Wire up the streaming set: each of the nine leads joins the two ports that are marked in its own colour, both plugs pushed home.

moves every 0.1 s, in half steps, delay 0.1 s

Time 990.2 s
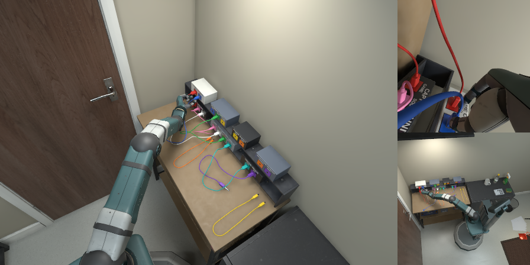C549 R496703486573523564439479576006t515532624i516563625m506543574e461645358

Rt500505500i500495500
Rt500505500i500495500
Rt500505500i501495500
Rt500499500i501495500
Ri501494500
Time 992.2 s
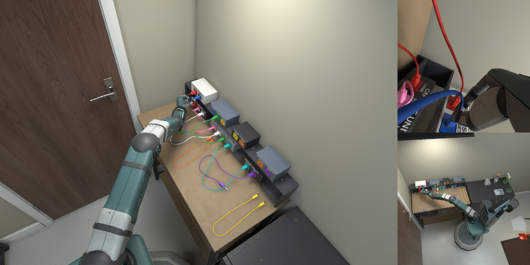C549 R497703486573524564439479577000t514539624i516554626m506544563e461645359

R509498506t503522491i504479490
Rt503522491
R512500506
hold
R512498506502502499500
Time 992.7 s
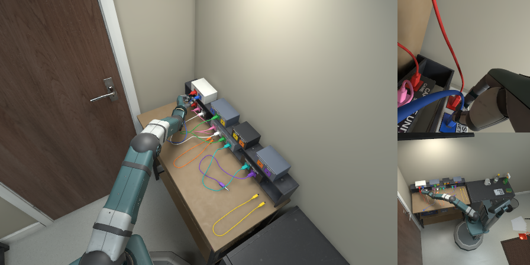C549 R497704486573524564439479577000t515540624i517554626m506545563e461646359

R513498508
hold
R514500509
hold
R516500511
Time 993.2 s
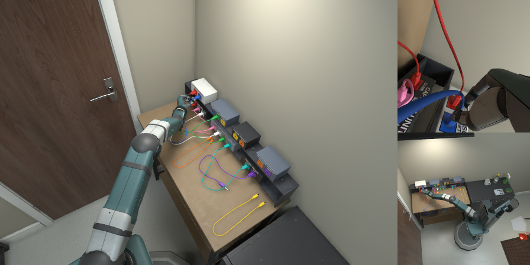C549 R498703487573523564440479577000t515540624i517554626m506545563e462646359

R514498509
hold
R516498508
hold
R517498510
R518498511
R518498511501502502500
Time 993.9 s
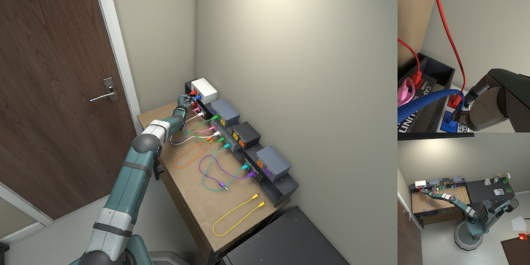C549 R498704487573523564440479577000t515541624i517555626m506545563e462647359

R520498513
R521498512
R523498510
R523496510502502499500
hold
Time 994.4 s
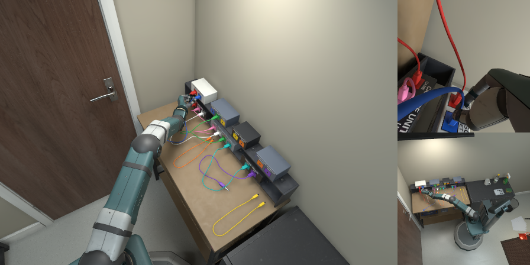C549 R498704487573524564440479577000t516542623i517556626m506545563e462647359

hold
R512496506
R511496504
R511496504
R511496504
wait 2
